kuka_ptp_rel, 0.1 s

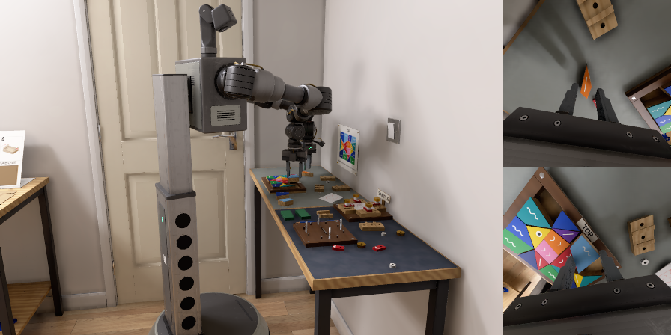R joints 79 -4 -107 82 -72 -8 130, 460 16 63, 0 0 -100, 72 -69 0, 45. L joints 78 8 -106 46 -70 3 60, 629 172 50, 0 1 -100, -94 -34 0, 33. Torso joints 839. Base. Camera -476 -1504 527, 41 88 -23, 90 -43 -1

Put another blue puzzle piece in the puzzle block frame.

R: PTP_REL {A1 -0.24, A2 0.16, A3 -0.06, A4 0.42, A5 0.07, A6 -0.36, A7 0.24}
R: GRIP(39.4)
